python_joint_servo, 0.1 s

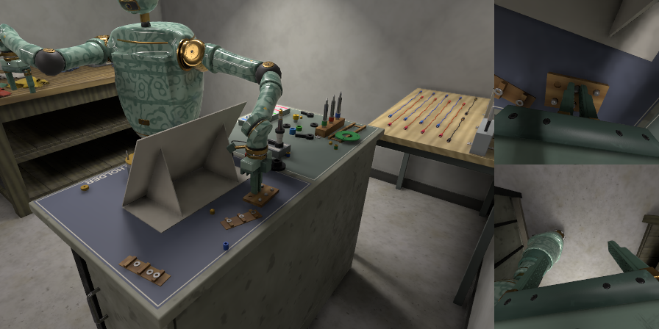R joints 93 -13 75 117 37 131 28, 321 -477 224, 0 0 -100, 0 -100 0, 110. L joints 31 84 -44 78 112 -85 96, 361 617 22, 0 0 -100, -98 18 0, 10. Torso joints 380. Base. Camera 1186 953 578, -81 -36 -46, -41 91 0
right.servo_j([1.620, -0.224, 1.304, 2.046, 0.652, 2.290, 0.480])
right.gripper.move(0.110)
left.servo_j([0.547, 1.458, -0.775, 1.359, 1.961, -1.477, 1.675])
left.gripper.move(0.010)
torso.move(0.380)
base.move(0.000, 0.000, 0.000)

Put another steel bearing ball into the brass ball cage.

right.servo_j([1.618, -0.226, 1.304, 2.049, 0.653, 2.290, 0.480])
left.servo_j([-0.060, 1.442, -0.139, 1.356, 1.934, -1.502, 1.685])
left.gripper.move(0.000)
